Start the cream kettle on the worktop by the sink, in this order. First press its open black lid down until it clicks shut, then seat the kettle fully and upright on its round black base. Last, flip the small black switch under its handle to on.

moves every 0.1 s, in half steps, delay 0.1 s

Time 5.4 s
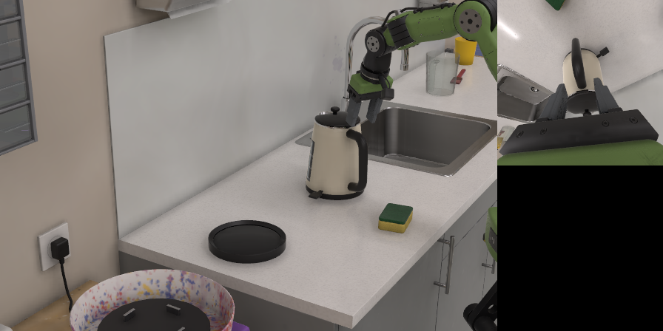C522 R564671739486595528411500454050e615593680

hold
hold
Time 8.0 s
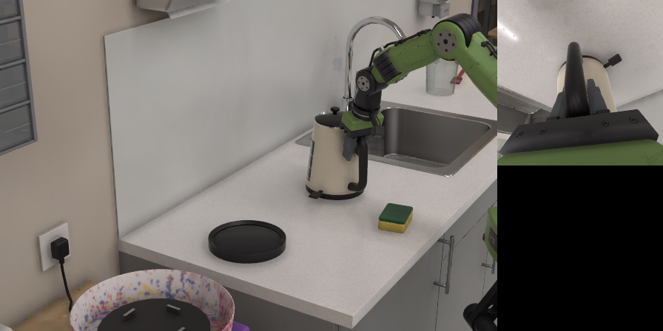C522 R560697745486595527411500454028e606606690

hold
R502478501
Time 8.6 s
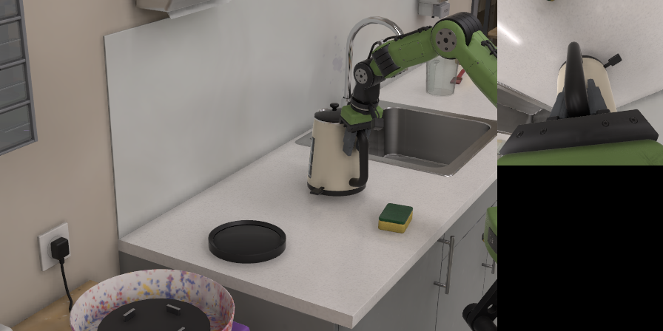C522 R560692746488596524411501454028e608604689

R492444485
R496466494
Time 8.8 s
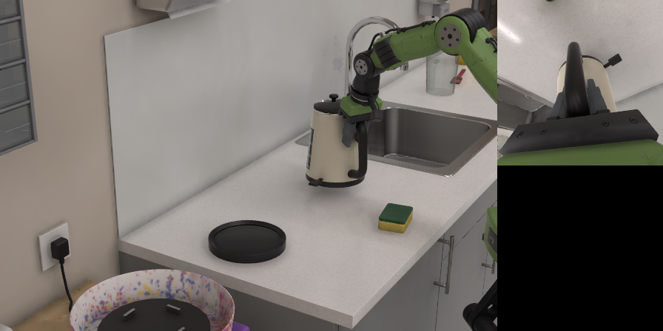C522 R560686744488596525411501454028e609601687

hold
R502488501
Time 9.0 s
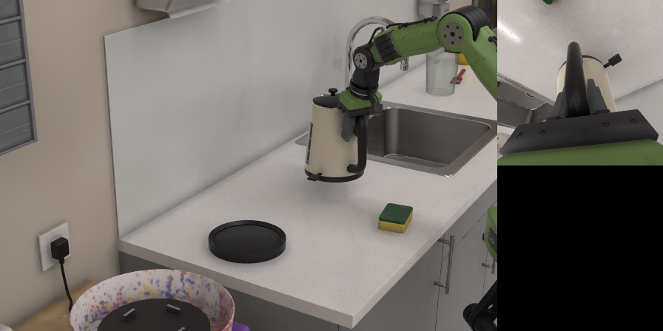C522 R559683743488596525411501454028e609601686

R501488498507500504500
R501486498509500505500
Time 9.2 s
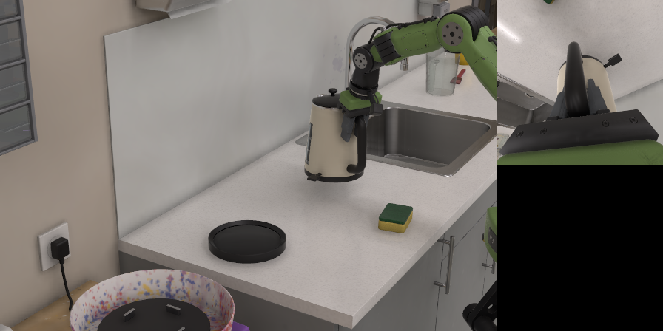C522 R559683743488596525411501454028e609601686

R503486499509500505500
R503486499
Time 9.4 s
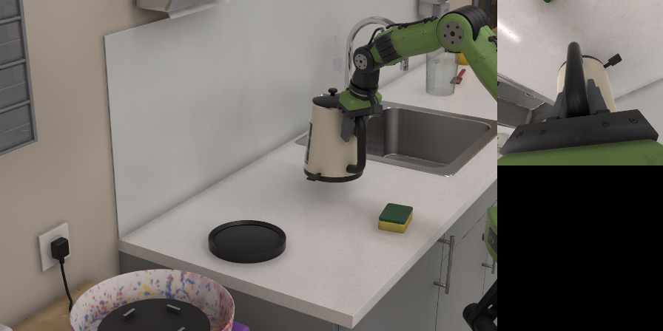C522 R559683743487596526411500454028e609600685

hold
R503488499507500504500
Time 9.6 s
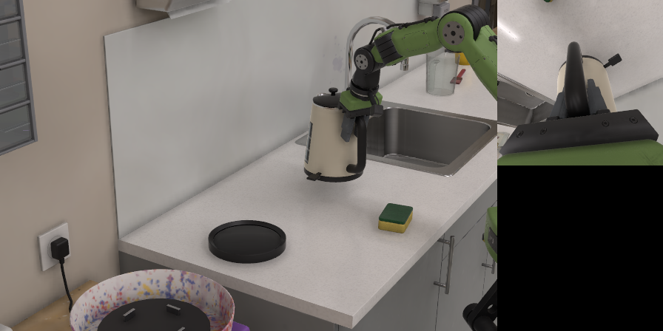C522 R559683743487595527411500454028e609600685

hold
R497486491507498504500
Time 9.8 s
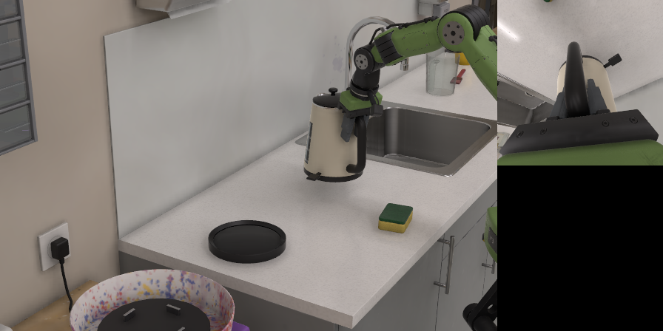C522 R559683743486595527411500454028e609600685

R486488474506490502500
R469488454506480502500
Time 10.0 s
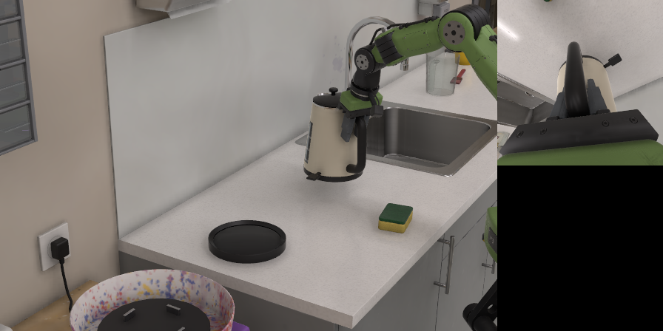C522 R558683743486595527411500454028e609600685

R456488437505474504500
R447486425505470504500
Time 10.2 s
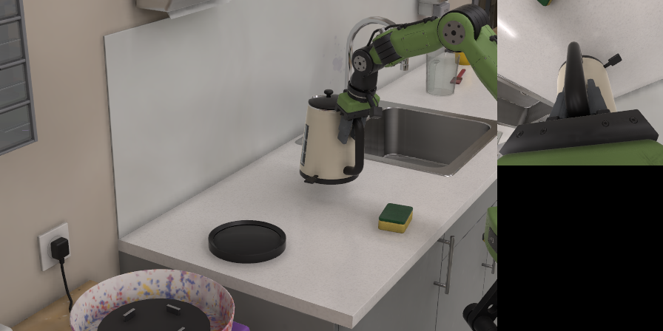C522 R555683738485595526415501448028e608599683

R447488421505468504500
R447488421505466504500
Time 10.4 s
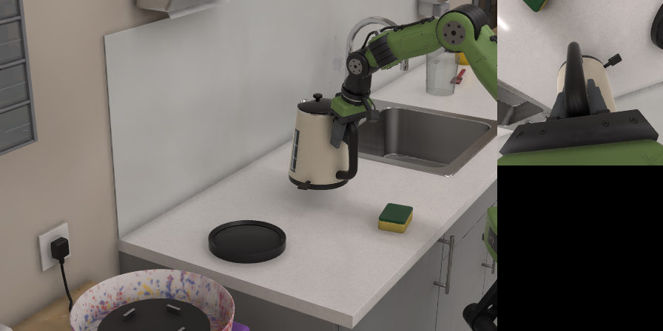C522 R549683730482595524421501438028e607599680

R445488420505466504500
R445486420504468506500
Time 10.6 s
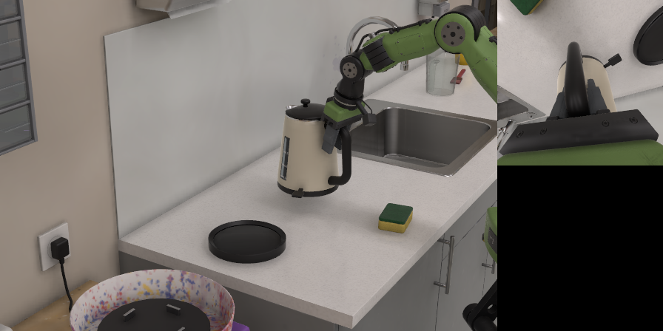C522 R543683722479595522430501429028e605599676

R445486420504468506500
R445486420504466506500
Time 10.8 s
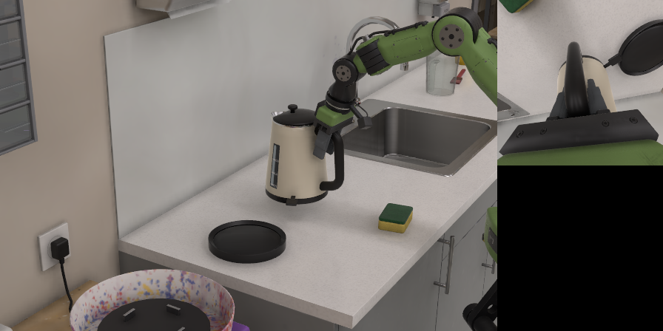C522 R537683713477595519439501421028e603599673

R445488418503466505500
R445488418502466507500
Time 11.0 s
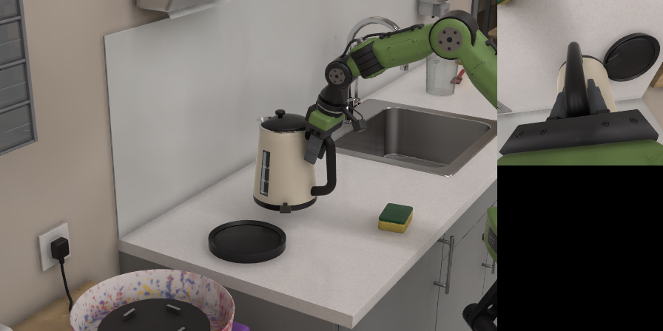C522 R530683704475596516450502413028e600600670

R445488418504466508500
R448490421504470506500
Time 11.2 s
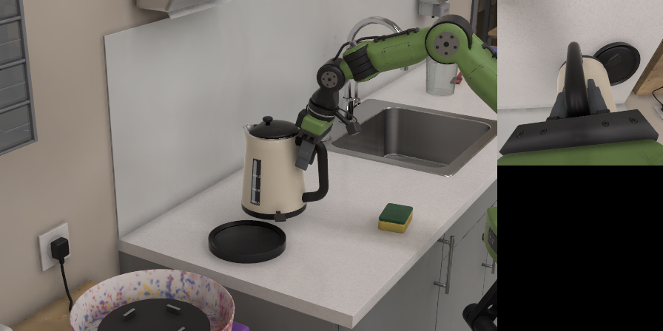C522 R524683695474596512462501408028e597602668

R453496427503476505500
R460502442502484507500
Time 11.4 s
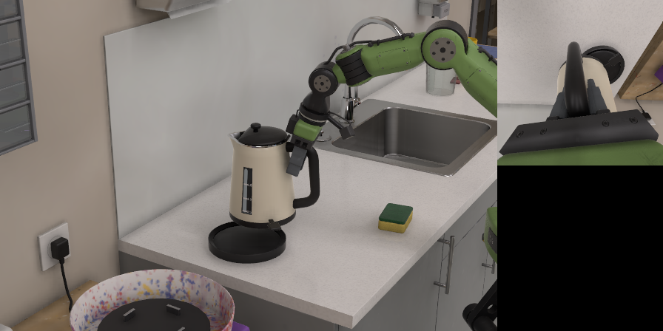C522 R518683687473596509473502404028e594605665

R471504461501492509500
R486500478
